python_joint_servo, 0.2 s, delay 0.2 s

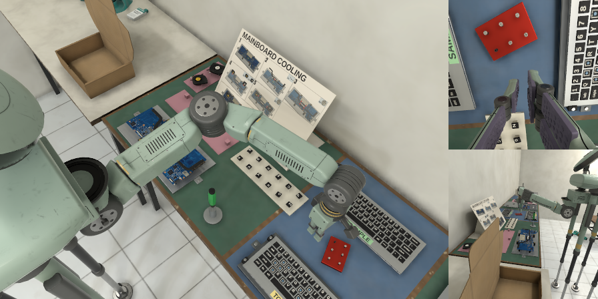R joints -1 106 94 83 74 89 15, 665 -374 80, -1 1 -100, -100 9 1, 12. Torso joints 615. Base. Camera 227 -493 974, 38 45 -81, 76 -65 0
arm.servo_j([-0.026, 1.842, 1.639, 1.443, 1.284, 1.549, 0.256])
arm.gripper.move(0.012)
torso.move(0.615)
base.move(0.000, 0.000, 0.000)

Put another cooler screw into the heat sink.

arm.servo_j([0.119, 1.780, 1.694, 1.262, 1.335, 1.516, 0.281])
